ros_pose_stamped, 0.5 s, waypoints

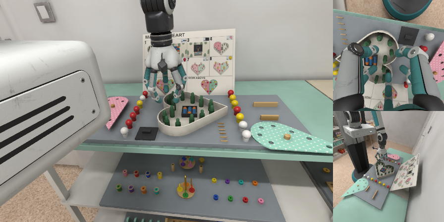R 501 17 936, 0 0 -100, 45 89 0, 67, tips 0 -49 146, 36 -12 146, 22 31 147, -22 30 147, -37 -12 147. Base. Camera 58 -228 1179, 75 42 -52, 45 -89 -8
pose: {position: {x: 0.5009, y: 0.0165, z: 0.9360}, orientation: {x: -0.231, y: -0.973, z: 0.002, w: 0.001}}
gripper: {position: 0.0669}
thumb: {thumb_x: 0.0000, thumb_y: -0.0488, thumb_z: 0.1464}
index: {index_x: 0.0359, index_y: -0.0117, index_z: 0.1464}
middle: {middle_x: 0.0224, middle_y: 0.0305, middle_z: 0.1468}
ring: {ring_x: -0.0223, ring_y: 0.0304, ring_z: 0.1467}
little: {little_x: -0.0367, little_y: -0.0120, little_z: 0.1465}
base: {forward: 0.0000, left: 0.0000, turn_left: 0.000}

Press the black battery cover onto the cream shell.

pose: {position: {x: 0.4762, y: 0.0306, z: 0.9358}, orientation: {x: -0.353, y: -0.935, z: 0.002, w: 0.001}}
gripper: {position: 0.0389}
thumb: {thumb_x: 0.0000, thumb_y: -0.0294, thumb_z: 0.1464}
index: {index_x: 0.0254, index_y: -0.0082, index_z: 0.1464}
middle: {middle_x: 0.0157, middle_y: 0.0218, middle_z: 0.1469}
ring: {ring_x: -0.0156, ring_y: 0.0217, ring_z: 0.1468}
little: {little_x: -0.0252, little_y: -0.0083, little_z: 0.1467}
